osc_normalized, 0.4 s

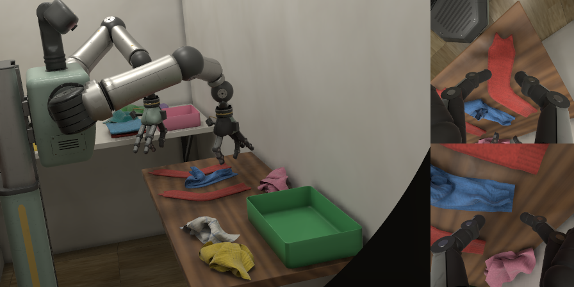R 581 18 70, 0 0 -100, 88 48 0, 51, tips 0 -34 145, 23 103 129, 0 34 147, -23 100 132. L 367 192 107, 0 -1 -100, 72 69 0, 33, tips 0 28 144, 23 -101 130, 0 -23 146, -23 -101 130. Base. Camera -3 -1859 686, 27 92 -27, 95 -30 -9

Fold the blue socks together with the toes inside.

[0.020, 0.066, -0.083, 0.005, 0.003, -0.178, 0.44, 0.000, 0.043, 0.001, 0.000, 0.000, 0.000, 0.000, -0.036, 0.001, 0.000, 0.000, 0.000, 0.000, 0.002, 0.002, -0.004, -0.006, 0.000, 0.43, 0.000, 0.006, 0.002, 0.000, -0.003, -0.006, 0.000, -0.018, 0.002, 0.000, 0.000, 0.000, 0.000, 0.000, 0.000]
